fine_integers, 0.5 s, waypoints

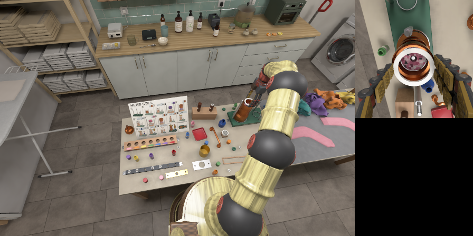R 713 -362 1051, -1 0 -100, -100 -3 1, 70. Base. Camera 53 184 1895, 53 -2 -85, -3 -100 0
71340,-36228,105137,22532,-21829,-95,6961,0,0,0

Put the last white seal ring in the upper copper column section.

71523,-36334,104391,22540,-21850,-70,5846,22,2,1
